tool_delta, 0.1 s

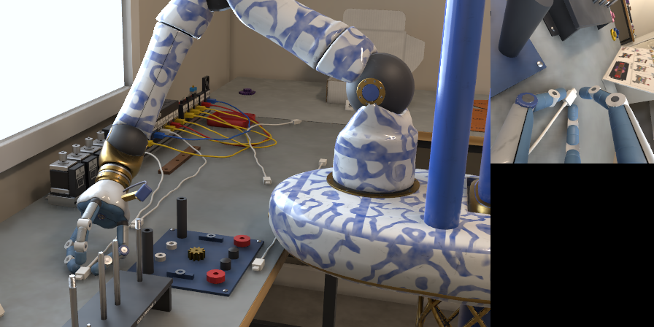R -246 508 1048, -16 57 -81, -90 -41 -12, 24, tips 0 -19 145, 18 11 146, -17 11 146. Base. Camera 527, 1 31 95, 100 -2 0

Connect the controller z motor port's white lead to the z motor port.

R497499502500499500493t500503501i496498500m503497500 B500500500
